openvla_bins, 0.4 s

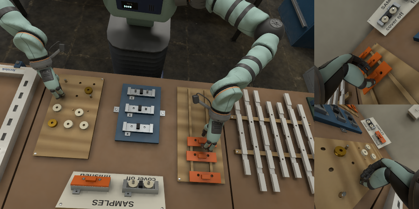R -368 -46 705, -10 43 90, 35 86 -37, 1, tips 13 32 104, 20 45 105, 6 47 104. L 168 126 659, -12 43 90, 2 -90 43, 26, tips 12 -20 104, 20 -58 105, 5 -59 106. Camera 677, 11 -43 -90

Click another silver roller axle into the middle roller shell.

129 127 124 128 128 128 0 128 128 128 128 128 128 128 128 128 128 128 128 128 128 128 83 128 128 128 128 128 128 128 128 128
